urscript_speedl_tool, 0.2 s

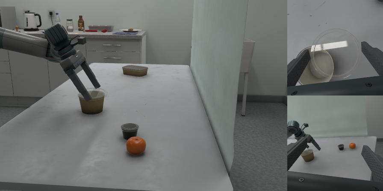R -605 104 691, 93 7 37, 32 36 -88, 128. L -204 322 1107, 49 87 4, -11 11 -99, 120. Camera 435, 0 29 96, 100 -1 0

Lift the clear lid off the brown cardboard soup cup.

speedl(in_tool([0.000, 0.003, 0.001, 0.00, 0.00, 0.00]), a=5) # right
rq_move(0) # right
speedl(in_tool([0.057, 0.177, 0.117, -0.21, 0.03, -0.03]), a=5) # left
rq_move(18) # left
